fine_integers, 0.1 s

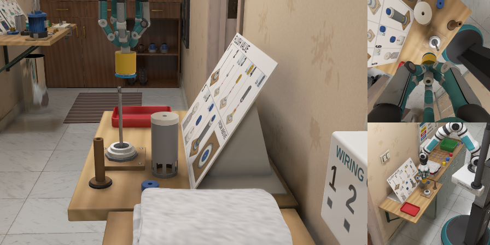R 466 233 1013, 0 1 -100, -99 17 0, 14, tips 0 -15 146, 14 -5 145, 9 12 146, -10 13 146, -15 -4 146. Camera 758 -690 1157, -16 93 -33, 98 18 2
46601,23302,101299,-20228,23994,92,1436,0,-1455,14619,1363,-463,14527,938,1186,14560,-959,1264,14612,-1469,-436,14592

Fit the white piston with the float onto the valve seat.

46175,19989,101617,-20275,24049,60,0,0,-342,14009,61,-45,13724,-162,86,13760,48,-109,13629,30,-136,13692
